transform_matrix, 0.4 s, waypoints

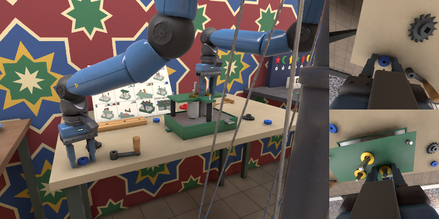R 411 -76 154, 1 0 -100, 1 -100 0, 42. L 308 443 15, 0 0 -100, 26 -97 0, 47. Base. Camera -300 420 337, 88 -37 -29, -39 -92 -2
right matrix: 1.000 0.005 0.005 0.411 0.005 -1.000 0.000 -0.076 0.005 0.000 -1.000 0.154; gripper: 0.042
left matrix: 0.966 0.258 0.001 0.308 0.258 -0.966 0.000 0.443 0.001 0.001 -1.000 0.015; gripper: 0.047
base: 0.000 0.000 0.000

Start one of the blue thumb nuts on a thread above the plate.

right matrix: 1.000 0.005 0.006 0.411 0.005 -1.000 -0.001 -0.077 0.006 0.001 -1.000 0.153
left matrix: 0.966 0.258 -0.002 0.307 0.258 -0.966 -0.008 0.442 -0.004 0.007 -1.000 0.014; gripper: 0.025
